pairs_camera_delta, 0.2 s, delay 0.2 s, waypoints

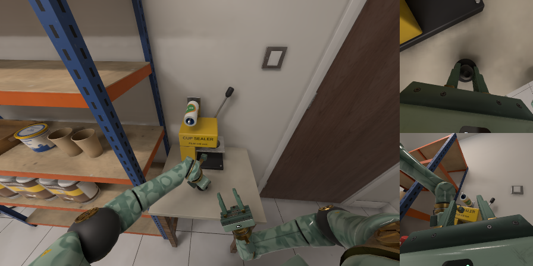R 98 223 481, -38 -92 -5, 91 -37 -19, 48. L 14 245 656, 26 55 79, 72 44 -54, 27. Base. Head -22 38. Camera 647, 0 -79 -62

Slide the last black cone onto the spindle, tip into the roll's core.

R: position x=-1 y=+0 z=+0 rotation rx=+0.3 ry=-0.2 rz=-0.2 | L: position x=+6 y=-46 z=-64 rotation rx=-8.5 ry=+3.4 rz=-6.7 grip=-27 | base forward=+0 left=+0 turn_left=+0.0 | head pan=+0.1 tilt=+0.0
